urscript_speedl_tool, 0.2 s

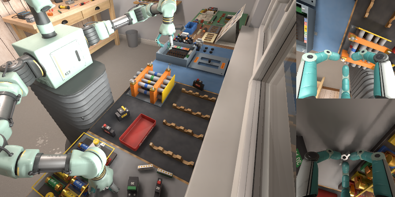R -202 735 220, -1 100 0, -88 -1 47, 22, tips 0 -21 133, 16 10 133, -15 9 132. L 99 482 944, 0 100 0, 37 0 -93, 33, tips 0 24 133, 21 -12 133, -21 -12 133. Base. Camera 1492, -3 70 71, 100 4 0

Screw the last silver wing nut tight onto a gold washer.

speedl(in_tool([0.002, 0.000, 0.017, 0.00, 0.00, 0.00]), a=5) # right
rq_move(213) # right
set_thumb([0.000, 0.000, 0.000]) # right
set_index([0.000, 0.000, 0.000]) # right
set_middle([0.000, 0.000, 0.000]) # right
speedl(in_tool([0.000, 0.000, 0.000, 0.00, 0.00, 0.00]), a=5) # left
rq_move(196) # left
set_thumb([0.000, 0.000, 0.000]) # left
set_index([0.000, 0.000, 0.000]) # left
set_middle([0.000, 0.000, 0.000]) # left
set_base([0.000, 0.000, 0.00])
